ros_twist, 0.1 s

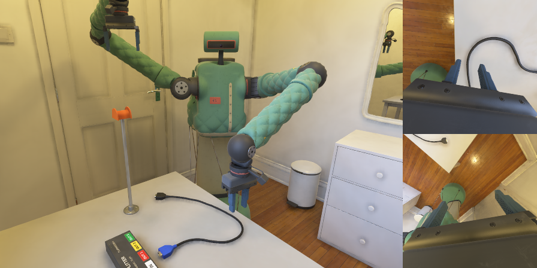R 485 -490 570, 0 0 -100, 0 -100 0, 110. L 904 -74 64, 1 0 -100, 44 -90 0, 41. Camera 1591 -264 552, -94 9 -32, 9 100 0

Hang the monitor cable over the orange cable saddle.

right_twist: {linear: {x: -0.004, y: 0.000, z: 0.002}, angular: {x: 0.00, y: 0.00, z: 0.00}}
right_gripper: {position: 0.110}
left_twist: {linear: {x: -0.011, y: 0.000, z: -0.099}, angular: {x: 0.01, y: 0.09, z: -0.09}}
left_gripper: {position: 0.031}
